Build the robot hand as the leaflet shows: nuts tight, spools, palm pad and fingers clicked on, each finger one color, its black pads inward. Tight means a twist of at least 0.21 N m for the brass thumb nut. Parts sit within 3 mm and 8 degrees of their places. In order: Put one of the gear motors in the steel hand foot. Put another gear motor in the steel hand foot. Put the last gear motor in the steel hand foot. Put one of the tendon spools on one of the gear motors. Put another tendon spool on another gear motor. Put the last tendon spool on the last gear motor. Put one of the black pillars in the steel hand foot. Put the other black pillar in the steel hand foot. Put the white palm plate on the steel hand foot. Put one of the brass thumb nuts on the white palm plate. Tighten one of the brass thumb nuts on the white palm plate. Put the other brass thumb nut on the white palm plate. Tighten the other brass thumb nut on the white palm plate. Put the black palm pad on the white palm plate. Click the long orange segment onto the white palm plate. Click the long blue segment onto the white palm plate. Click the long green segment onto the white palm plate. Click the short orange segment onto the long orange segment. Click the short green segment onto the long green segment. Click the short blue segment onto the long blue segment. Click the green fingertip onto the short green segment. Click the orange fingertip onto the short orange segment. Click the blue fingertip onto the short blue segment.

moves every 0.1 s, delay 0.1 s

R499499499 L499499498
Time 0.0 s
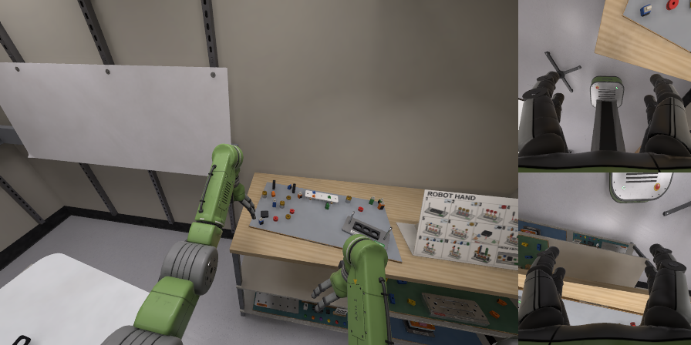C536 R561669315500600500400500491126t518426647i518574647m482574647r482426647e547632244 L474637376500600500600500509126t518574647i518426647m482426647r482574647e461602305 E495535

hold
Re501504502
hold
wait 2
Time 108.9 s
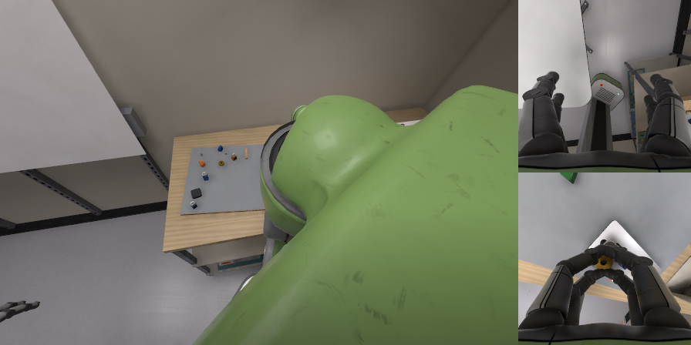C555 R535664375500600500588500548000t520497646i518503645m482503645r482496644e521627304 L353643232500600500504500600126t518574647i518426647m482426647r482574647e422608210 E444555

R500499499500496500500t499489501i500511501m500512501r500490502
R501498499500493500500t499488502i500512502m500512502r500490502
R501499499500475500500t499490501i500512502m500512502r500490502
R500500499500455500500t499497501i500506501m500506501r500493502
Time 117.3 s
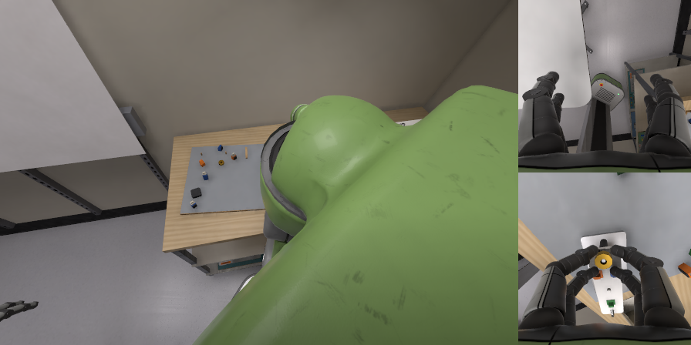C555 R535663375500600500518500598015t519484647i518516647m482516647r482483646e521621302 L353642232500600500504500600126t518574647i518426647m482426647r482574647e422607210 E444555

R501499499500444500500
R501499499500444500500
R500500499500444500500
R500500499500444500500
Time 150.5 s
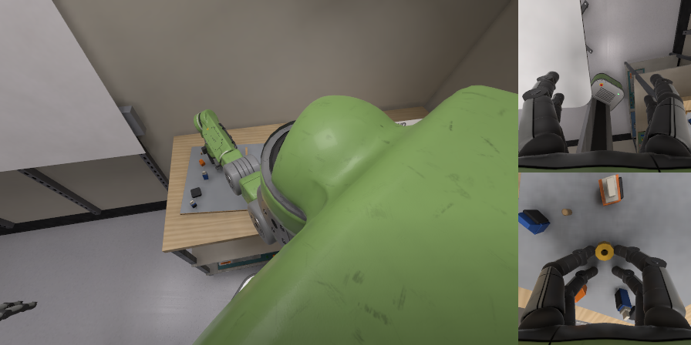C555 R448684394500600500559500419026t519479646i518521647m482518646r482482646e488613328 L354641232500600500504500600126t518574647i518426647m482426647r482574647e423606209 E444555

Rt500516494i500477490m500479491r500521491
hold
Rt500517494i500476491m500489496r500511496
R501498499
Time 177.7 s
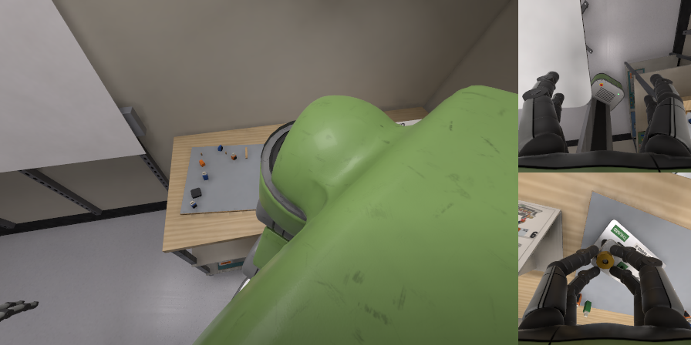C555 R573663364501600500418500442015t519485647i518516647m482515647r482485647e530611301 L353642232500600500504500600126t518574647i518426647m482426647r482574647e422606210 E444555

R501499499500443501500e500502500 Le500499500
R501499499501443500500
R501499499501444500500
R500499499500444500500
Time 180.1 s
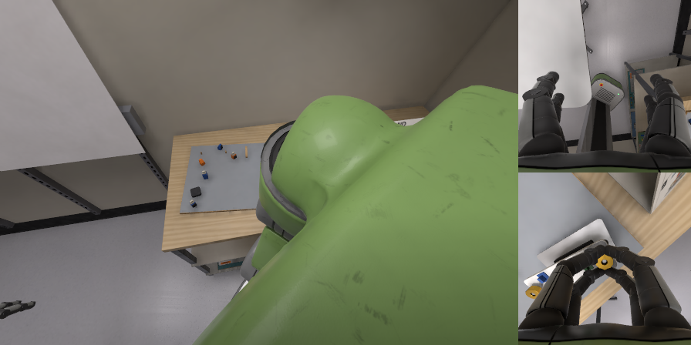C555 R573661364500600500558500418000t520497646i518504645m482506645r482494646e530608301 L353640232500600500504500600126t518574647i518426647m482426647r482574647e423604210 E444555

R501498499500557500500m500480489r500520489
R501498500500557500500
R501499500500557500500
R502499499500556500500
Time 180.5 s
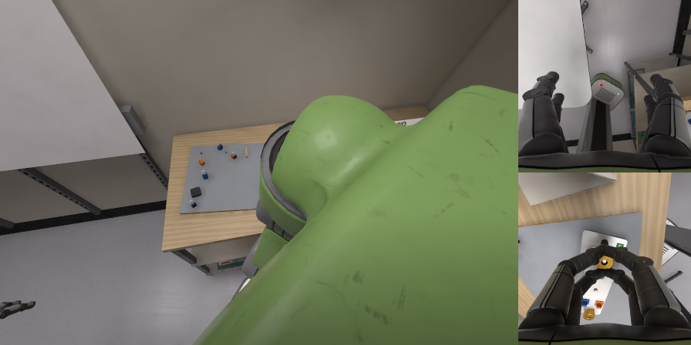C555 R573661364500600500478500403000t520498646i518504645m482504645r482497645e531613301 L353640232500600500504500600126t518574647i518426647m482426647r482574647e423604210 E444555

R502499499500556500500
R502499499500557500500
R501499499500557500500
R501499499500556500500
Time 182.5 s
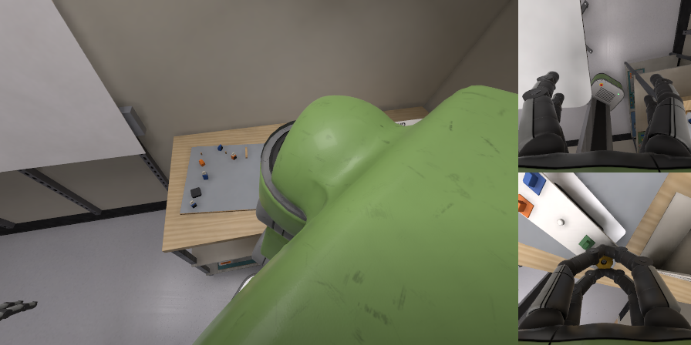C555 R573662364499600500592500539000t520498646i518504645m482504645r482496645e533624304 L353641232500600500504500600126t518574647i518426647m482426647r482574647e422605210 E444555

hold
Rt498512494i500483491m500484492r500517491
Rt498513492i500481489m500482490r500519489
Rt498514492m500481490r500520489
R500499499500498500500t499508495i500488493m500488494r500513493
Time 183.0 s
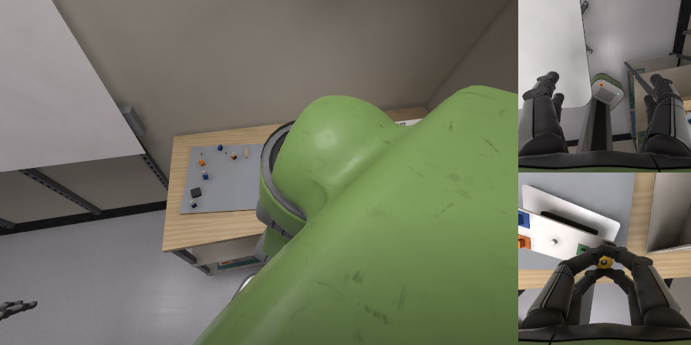C555 R573662364500600500599500510000t520497646i518504645m482503645r482496646e533626304 L353641232500600500504500600126t518574647i518426647m482426647r482574647e423605210 E444555

R500499499500497500500t499496499i500501499m500501499r500500498
R501499499500497500500t499488501i500510501m500511501r500490501
R501498499500493500500t499487502i500512502m500513502r500489501
R500498499500474500500t498489502i500513503m500513503r500489502
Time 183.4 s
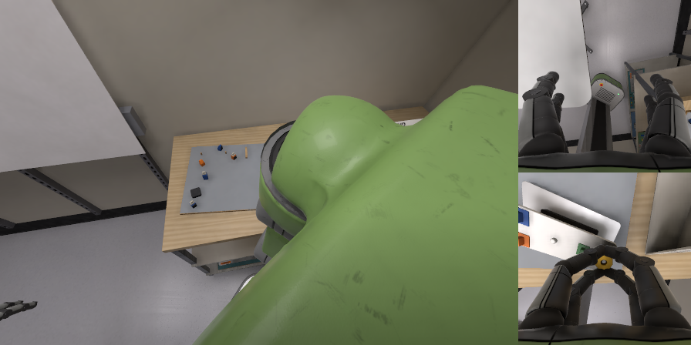C555 R573662364500600500599500514001t519490646i518508645m482508645r482491645e533625304 L353641232500600500504500600126t518574647i518426647m482426647r482574647e422605210 E444555

R500499499500453500500t499494500m500507501r500492501
R500500499500444500500t500499500i500502500m500501500r500498500
R500500499500442500500t500501500i500499500r500501500
R500500499500442500500t500502500
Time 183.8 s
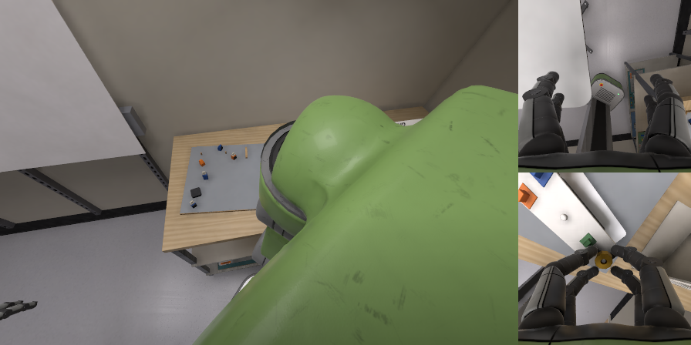C555 R573662364500600500568500573018t518483647i518517647m482517647r482483647e532622304 L353641232500600500504500600126t518574647i518426647m482426647r482574647e422605210 E444555

R501500499500442500500i500499500m500499500
R501499498500442501500r500501500
R500499499500442501500
R500500499500442500500
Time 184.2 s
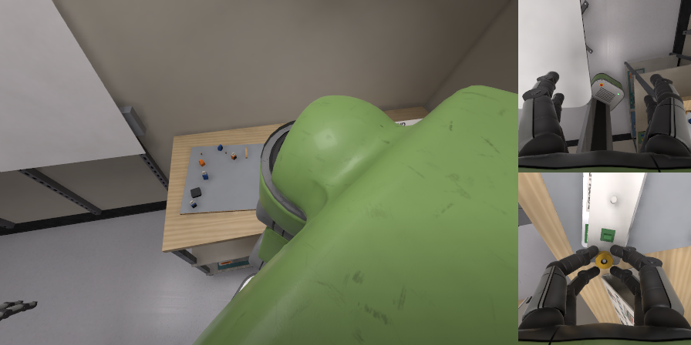C555 R573662364500600499489501599015t518485647i518516647m482516647r482484647e532619303 L353641232500600500504500600126t518574647i518426647m482426647r482574647e422605210 E444555

R500500499500442500500
R500499499500442500500
R501499499501442500500
R501499499500442500500
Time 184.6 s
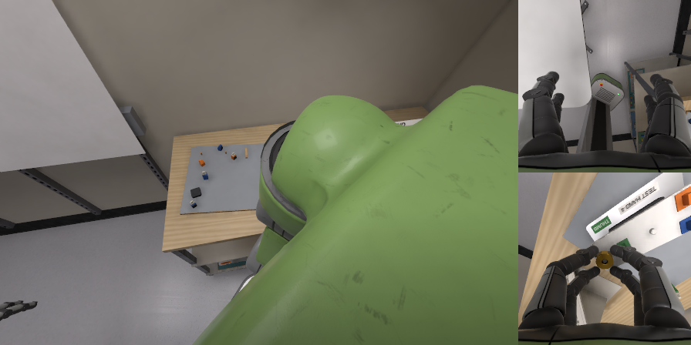C555 R573662364500600499417500556015t518485647i518516647m482516647r482485647e531615302 L353641232500600500504500600126t518574647i518426647m482426647r482574647e422605210 E444555

R500499498500442500500
R500499499500442500500
R501500499500441500500
R501500499500441500500e499497499
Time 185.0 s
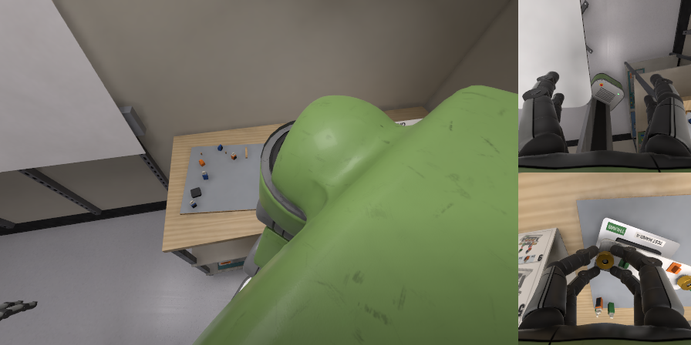C555 R573662364500600500404500473015t518485647i518516647m482516647r482485647e531611301 L353641232500600500504500600126t518574647i518426647m482426647r482574647e422605210 E444555

R500499499500446500500
R500499499500466500500
hold
hold
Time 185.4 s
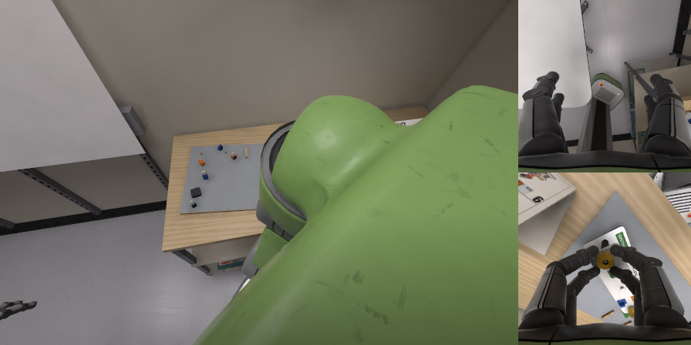C555 R573662364500600500438500421015t518485647i518516647m482516647r482485647e531610301 L353641232500600500504500600126t518574647i518426647m482426647r482574647e422605210 E444555

hold
R501500498501501500500t500505500i500494500m500495500r500505500
R501500498501503500500
R500500499500504501500t500505500i500494500m500495500r500505500
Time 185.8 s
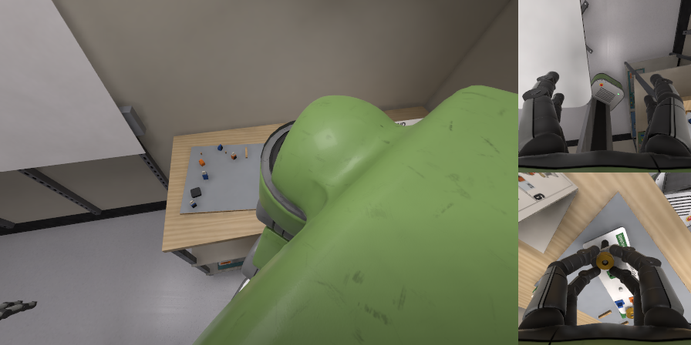C555 R573662364500600500438501422010t518487647i518513647m482513647r482487647e530610301 L353641232500600500504500600126t518574647i518426647m482426647r482574647e422605210 E444555

R500499499500504501500t500505500i500494500m500499500r500506500
R501499499500503500500t500505500i500494500r500506500
R501499499500507500500t500506499r500506499
R501500499500527500500t500505497i500491495m500490496r500509495
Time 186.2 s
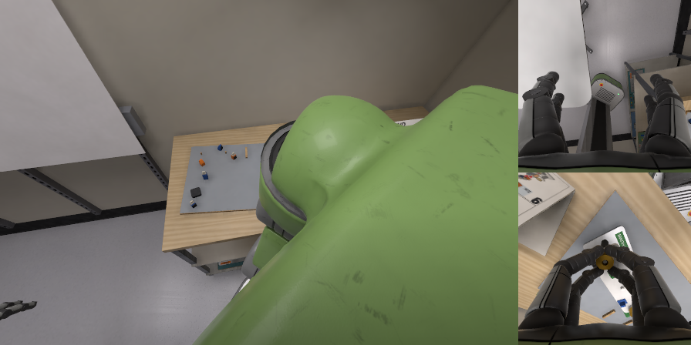C555 R573662364500600500431500427000t518493647i518508648m482513647r482492648e531611301 L353641232500600500504500600126t518574647i518426647m482426647r482574647e422605210 E444555

R500500499500547500500t500510494i500483490m500481491r500516491
R500499499500557500500t500516492i500475486m500474487r500523487
R501498499500559500500i500477487
R501498499500559500500
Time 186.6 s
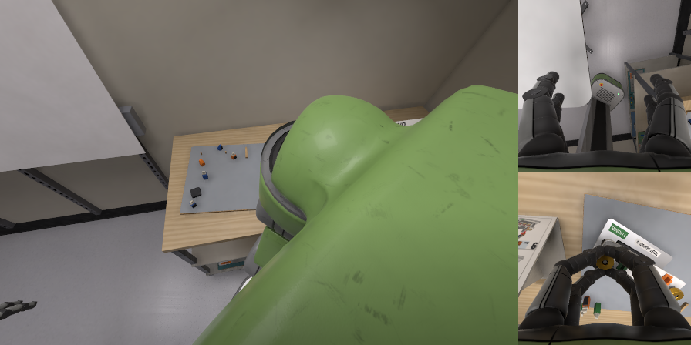C555 R573662364500600500400500496000t519495646i518505646m482507645r482495645e531615302 L353641232500600500504500600126t518574647i518426647m482426647r482574647e422605210 E444555

R501498499500559500500m500479489
R501498499500559500500
R501498499500556500500
R501499499500543500500
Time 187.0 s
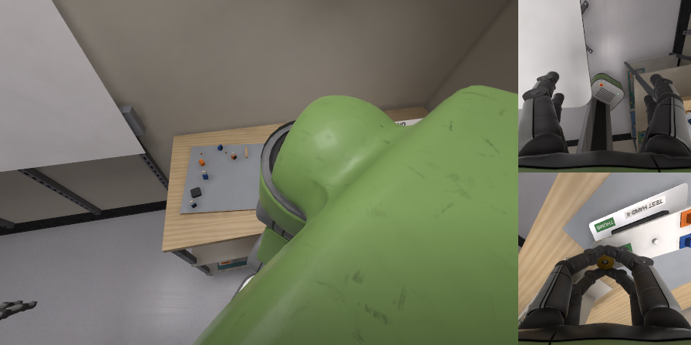C555 R573662364500600499432500573000t519495646i518505646m482507645r482496645e532620303 L353641232500600500504500600126t518574647i518426647m482426647r482574647e422605210 E444555

R501499500500529500500
R501498499500521499500
R501499499500499500500
R501500499
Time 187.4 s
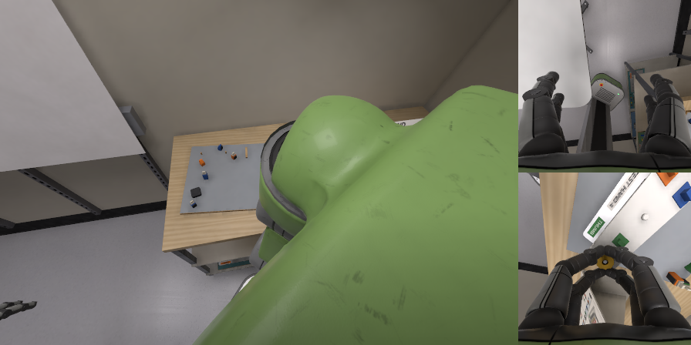C555 R573662364500600499453501588000t519496645i518504646m482506645r482495645e532621303 L353641232500600500504500600126t518574647i518426647m482426647r482574647e423605210 E444555

Ri500478488
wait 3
Rt499508495i500483491m500484492r500515492
Rt499495499i500500497m500500498r500499498
Rt499482501i500516500m500514501r500484501
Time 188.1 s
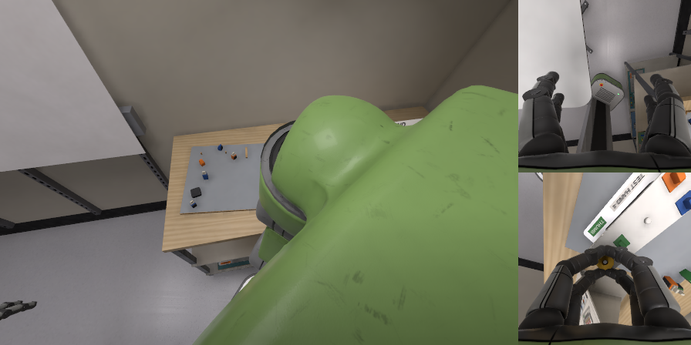C555 R573662364500600499450501586000t519496645i518505646m482507645r482494645e532621303 L353641232500600500504500600126t518574647i518426647m482426647r482574647e423605210 E444555

R501499499t499479502i500520501m500518502r500481502
Rt500481501i500521501m500519502r500479502
Rt500493501i500512501m500510501r500490501
Rt500499500m500503500r500497500
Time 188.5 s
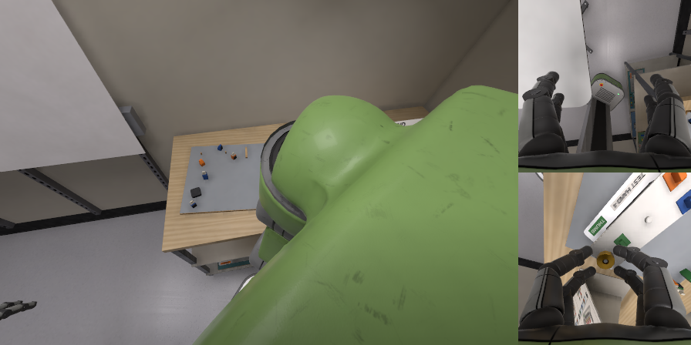C555 R573662364500600499450501586032t518473647i518522645m482525647r482474647e532621303 L353641232500600500504500600126t518574647i518426647m482426647r482574647e422605210 E444555

Rt500502500i500507501m500499500r500501500
R499497500
R499493500i500508502
R499491500
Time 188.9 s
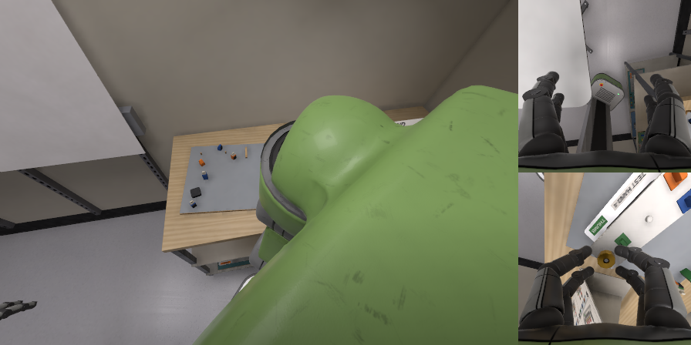C555 R573661364500600499450501586033t518475647i518524646m482525647r482475647e532620303 L353641232500600500504500600126t518574647i518426647m482426647r482574647e422605210 E444555

R499491499
R501494500
R505497502i500497500
R507499502501500500500i500496499
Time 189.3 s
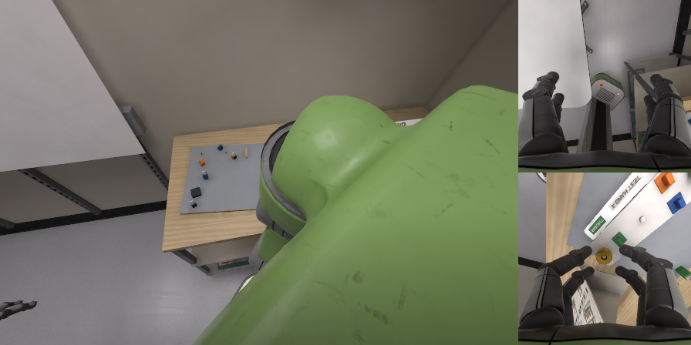C555 R574659365500600499450501586038t518475647i518529647m482525647r482475647e533618304 L353641232500600500504500600126t518574647i518426647m482426647r482574647e423605210 E444555

R507499502i500496499
R507499502
R507499503500499500500
R504503502i500499500
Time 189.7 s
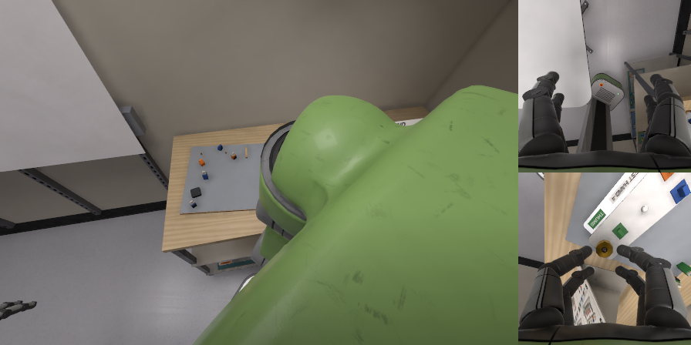C555 R577658366500600500449500586034t518475647i518525647m482525647r482475647e534618306 L353641232500600500504500600126t518574647i518426647m482426647r482574647e422605210 E444555

R502507500
R501505499
R500502498
R500500498
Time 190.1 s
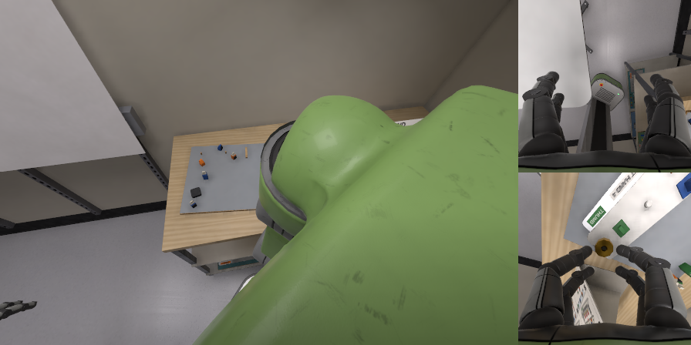C555 R577661366500600500449500586034t518475647i518525646m482525647r482475647e535619306 L353641232500600500504500600126t518574647i518426647m482426647r482574647e422605210 E444555

hold
Rt500501500i500499500m500499500r500501500
R500501499501503500500t500507500i500494500m500493500r500507500
R500503499501506500500t500512500i500488500m500488500r500512500
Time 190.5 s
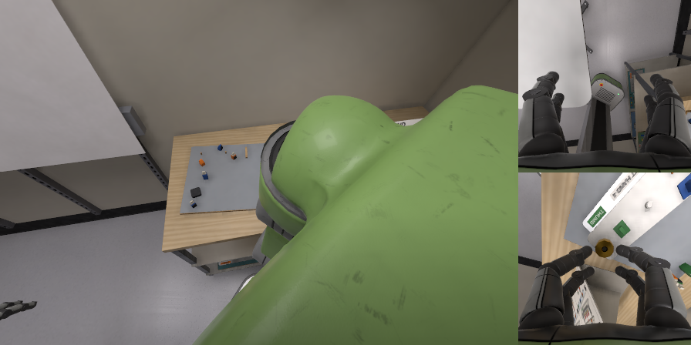C555 R577661366500600500450500587030t518477647i518523647m482523647r482477647e534620306 L353641232500600500504500600126t518574647i518426647m482426647r482574647e422605210 E444555

R501504498500505500500t500509500i500491500m500491500r500510500
Rt500508496i500488495m500488495r500512495
Rt500520489i500471484m500475485r500525485
Rt500530482i500457471m500464474r500535474
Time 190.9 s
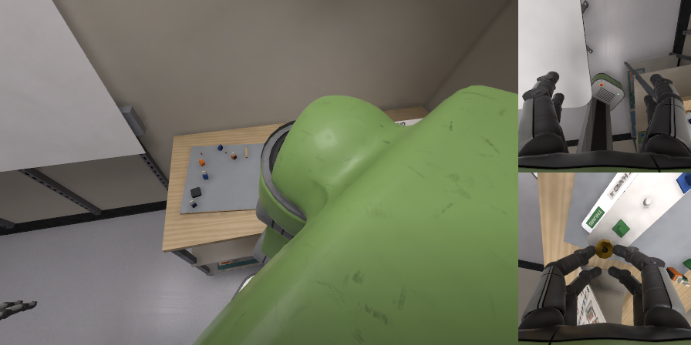C555 R577662366500600500454500589021t518481646i518519646m482506642r482494642e535621306 L353641232500600500504500600126t518574647i518426647m482426647r482574647e422605210 E444555

Ri500458473m500472480r500528480
Rt500532482i500457473m500471481r500528481
Rt500532483m500472482r500528482
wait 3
R501500499500505500500
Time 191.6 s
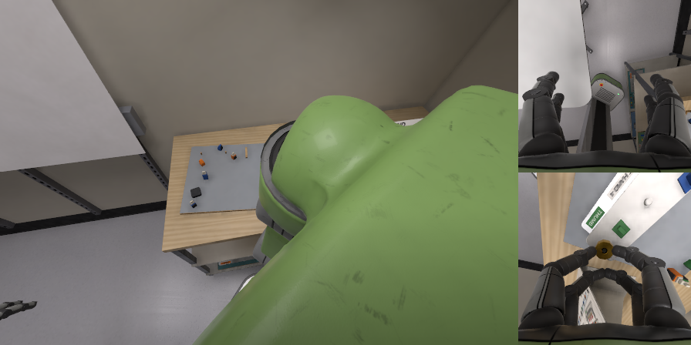C555 R577662366500600500454500589020t518482645i518518645m482505641r482495641e534621306 L353641232500600500504500600126t518574647i518426647m482426647r482574647e422605210 E444555

R501500498500512500500
R501500497501516500500
R501500497501516500500
R501500497500516500500
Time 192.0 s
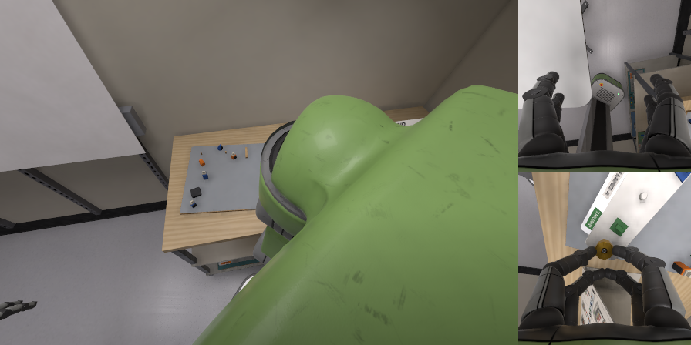C555 R577662366500600501470499595020t518482645i518518645m482505641r482495641e534622305 L353641232500600500504500600126t518574647i518426647m482426647r482574647e422605210 E444555

R501500497500517500500
R501500497500517500500
R501500497500516500500
R501500497500516500500
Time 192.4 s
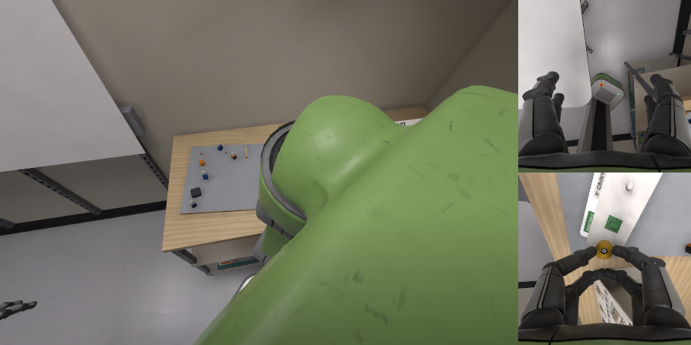C555 R578662364500600500494500600020t518482645i518518645m482505641r482495641e534623305 L353641232500600500504500600126t518574647i518426647m482426647r482574647e422605210 E444555

R500500497500516500500e499498497 Le500501500
R500500497500516500500
R500500497501517500500
R500500498501512500500
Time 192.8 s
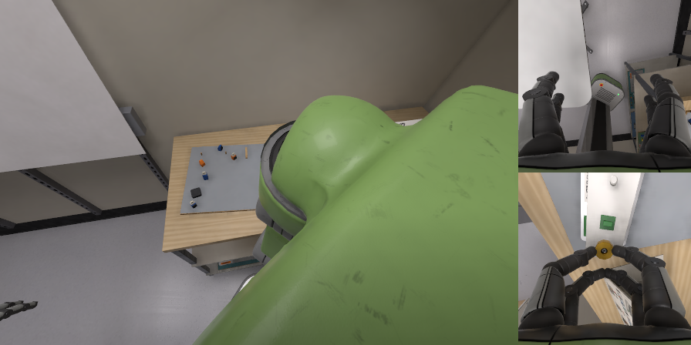C555 R577663363500600500518500598020t518482645i518518645m482505641r482495641e534624304 L353642232500600500504500600126t518574647i518426647m482426647r482574647e422606210 E444555

R500500499500505500500
hold
hold
R500500499500507500500
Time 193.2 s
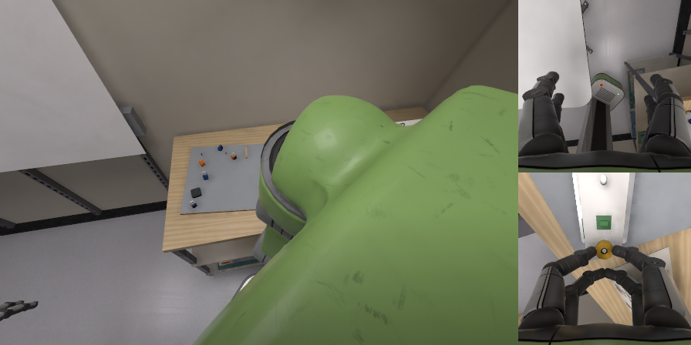C555 R577663363500600500525500597020t518482645i518518645m482505641r482495641e534624304 L353642232500600500504500600126t518574647i518426647m482426647r482574647e422606210 E444555

R500500498500513500500
R500500497500516500500
R499500497500517500500
R499500498501517500500
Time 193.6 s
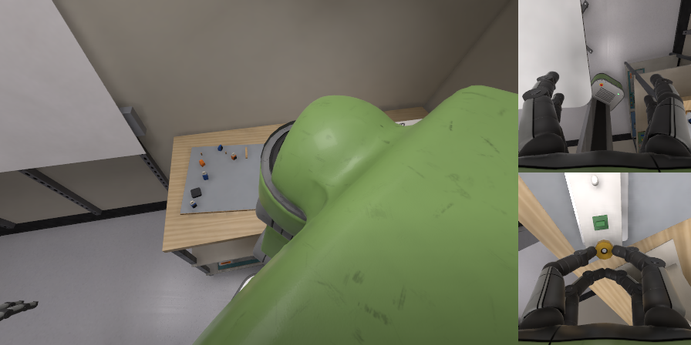C555 R577663362500600500543500590020t518482645i518518645m482505641r482495641e534625304 L353642232500600500504500600126t518574647i518426647m482426647r482574647e422606210 E444555

R499500498501515500500
R500500498500509500500
hold
R501500500500501500500i499457473m500472481
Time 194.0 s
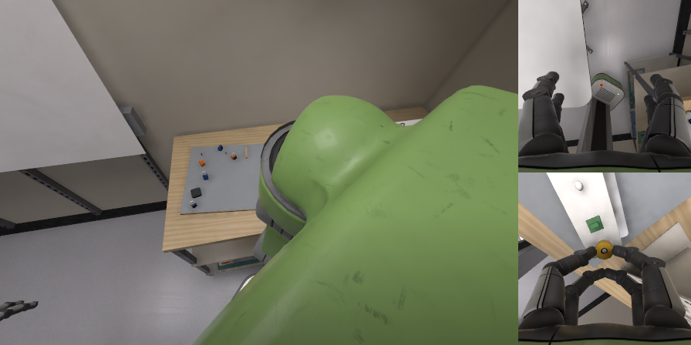C555 R577663362501600500558499581020t518482645i518518645m482505641r482495641e533626303 L353642232500600500504500600126t518574647i518426647m482426647r482574647e422606210 E444555

Ri499457473
Rt501532483i499457473
Rt501525489i499465482m500478487r500522487
Rt500509497i500487496m500492496r500508496
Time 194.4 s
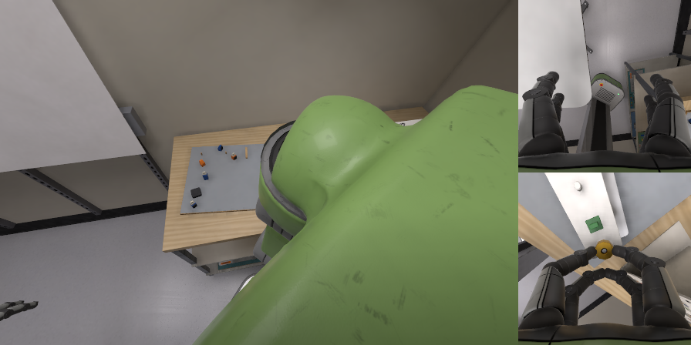C555 R577663362501600500558499581020t518482645i518518645m482505641r482495641e534626304 L353642232500600500504500600126t518574647i518426647m482426647r482574647e422606210 E444555

Rt499500500i500500501m500501500r500500501
Rt499499500i500501500r500499500
Rt500499499i500502499m500501499r500499499
Rt500499499i500502499m500501499r500498499
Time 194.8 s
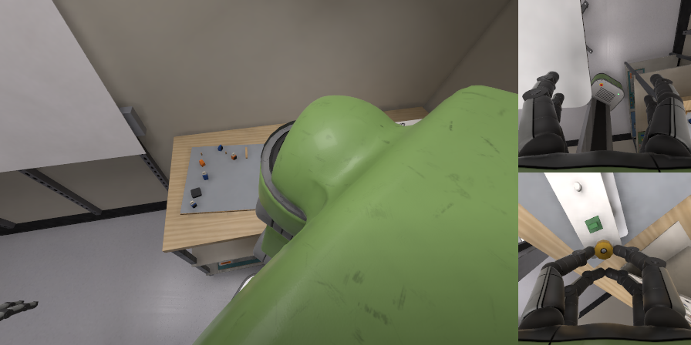C555 R577663362501600500558499581025t517479646i518520646m482507642r482493642e534626303 L353642232500600500504500600126t518574647i518426647m482426647r482574647e422606210 E444555

Rt500497500i500504500m500503500r500497500
Rt500497500i500503500
Ri500501500
Ri500501501m500509503r500491503
Rt501500501m500511504r500489504
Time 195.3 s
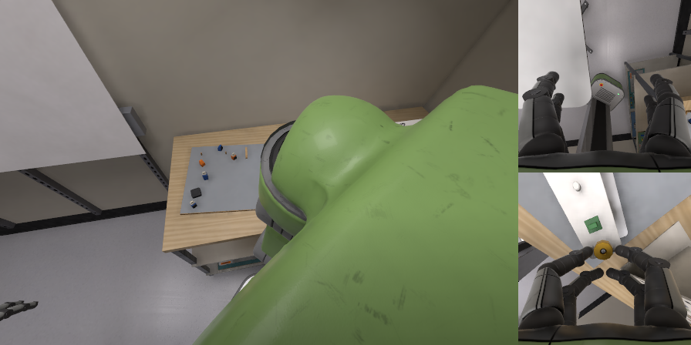C555 R577663362501600500558499581031t517476646i518523646m482510642r482490642e533626303 L353642232500600500504500600126t518574647i518426647m482426647r482574647e422606210 E444555

Rm500511504r500489504
R500499499i500501500m500507502r500493502
R500496499m500505501r500495501
R501492499500496500500
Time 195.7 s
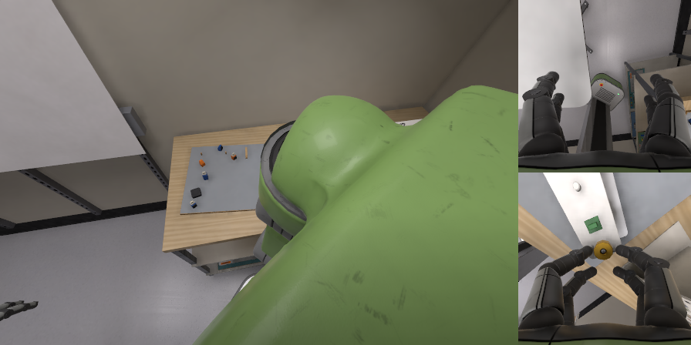C555 R577663362501600500558499581032t518476647i518524647m482522646r482478646e533626303 L353642232500600500504500600126t518574647i518426647m482426647r482574647e422606210 E444555

R502491502500476500500
R503492505500456500500
R502495507500446500500
R501497507500444500500
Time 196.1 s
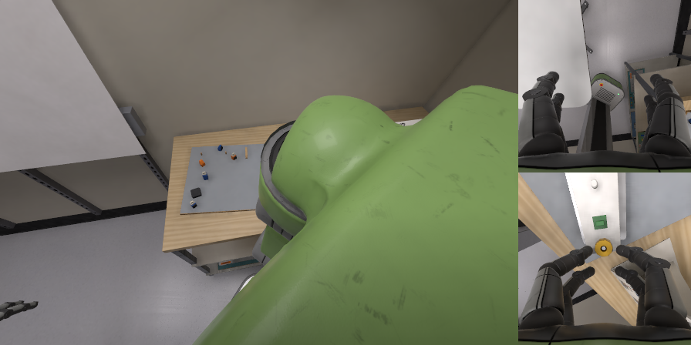C555 R578659363500600500518500598033t518476647i518525647m482524646r482476646e534621305 L353642232500600500504500600126t518574647i518426647m482426647r482574647e422606210 E444555

R499499507500443500500
R498500507500447500500
R498503504500467500500
R500506500501488500500
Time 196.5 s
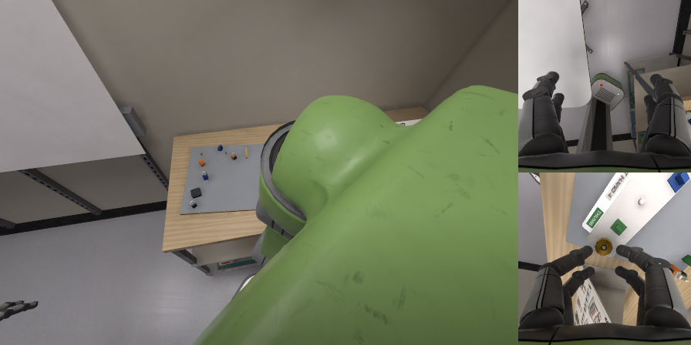C555 R577660367500600500444500583033t518476647i518525647m482524646r482476646e534618306 L353642232500600500504500600126t518574647i518426647m482426647r482574647e422606210 E444555

R501505498
R500502499500500500500
R500500499
hold
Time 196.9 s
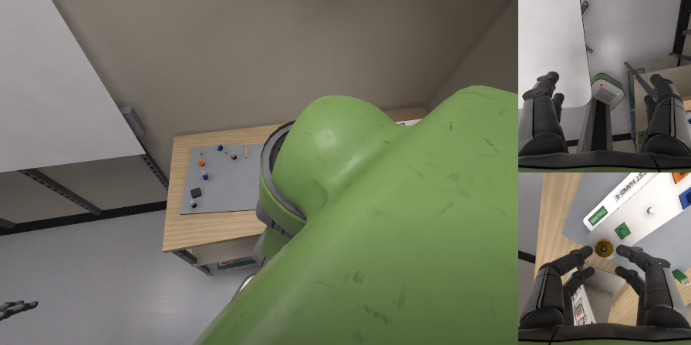C555 R577662367500600500440500580033t518476647i518525647m482524646r482476646e534619306 L353642232500600500504500600126t518574647i518426647m482426647r482574647e422606210 E444555

Rt500503500i500497500m500498500r500502500
R501502499500501500500t500508500i500492500m500493500r500508500
R501504498500502500500t500512500i500488500m500489500r500511500
Rt500502500i500492500m500492500r500507500
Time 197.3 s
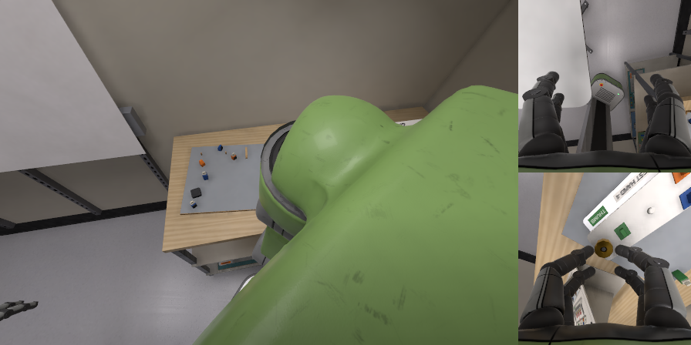C555 R577662367500600500441500580024t518480647i518520647m482520646r482480646e534620306 L353642232500600500504500600126t518574647i518426647m482426647r482574647e422606210 E444555

R500502499t500508496i500488495m500491496r500509496
Rt500521489i500470484m500477487r500524486
Rt500532482i500458472m500465476r500536475
Rt500532482m500472481r500528481
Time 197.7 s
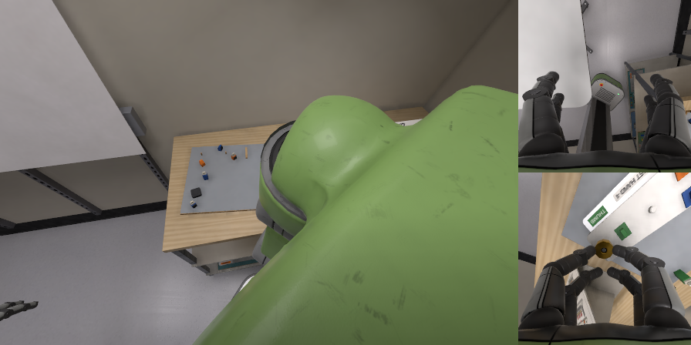C555 R577663367500600500441500581021t518481646i518518646m482507642r482494642e534620306 L353642232500600500504500600126t518574647i518426647m482426647r482574647e422606210 E444555

Rt500534482i500457473m500472482r500528482
Rt500533482
Ri500456472
hold
R500500499500502500500
R501500498500507500500
R501500497501513500500
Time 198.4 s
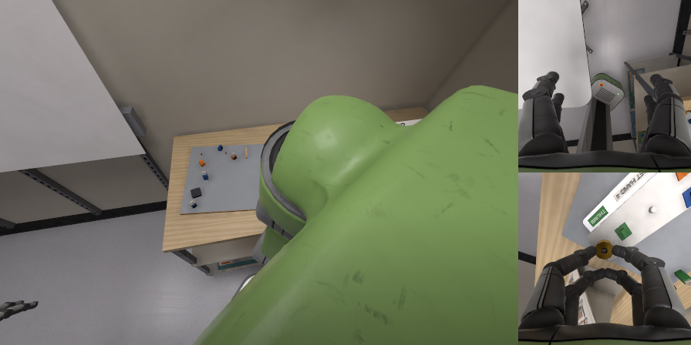C555 R577663367500600500443500582020t518482646i518518646m482505641r482496641e534620306 L353642232500600500504500600126t518574647i518426647m482426647r482574647e422606210 E444555

R502500497501516500500
R501500497500517500500
R501500497500517500500
R501500497500516500500
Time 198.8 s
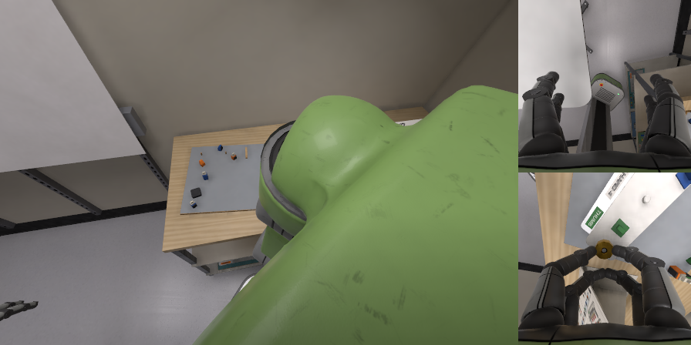C555 R577663366500600500464500593020t518482646i518518646m482505641r482496641e534621306 L353642232500600500504500600126t518574647i518426647m482426647r482574647e422606210 E444555

R501500497500516500500
R501500497500517500500
R501500497500517500500
R500500497500516500500
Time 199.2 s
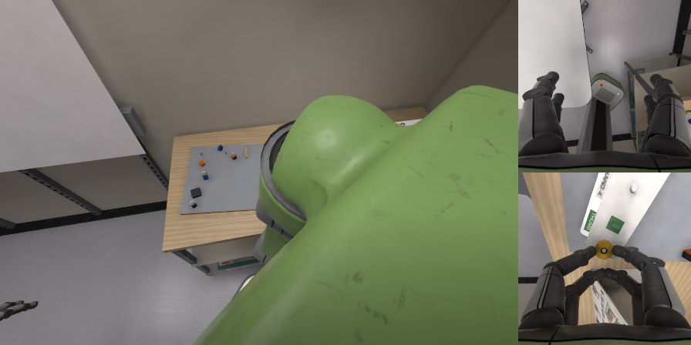C555 R578663365500600500487500599020t518482646i518518646m482505641r482496641e534623305 L353642232500600500504500600126t518574647i518426647m482426647r482574647e422606210 E444555

R500500497501516500500
R500500497501515500500
R500500498500510500500
hold
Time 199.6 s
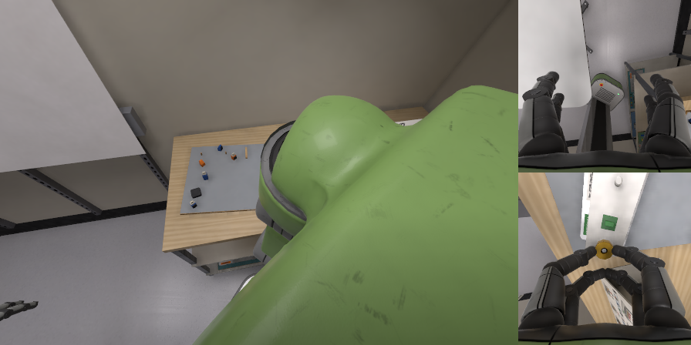C555 R577663364500600500508500600020t518482646i518518646m482505641r482496641e534624305 L353642232500600500504500600126t518574647i518426647m482426647r482574647e422606210 E444555

hold
R500500498500507500500
R500500497500513500500e499499499
R500500497500516500500
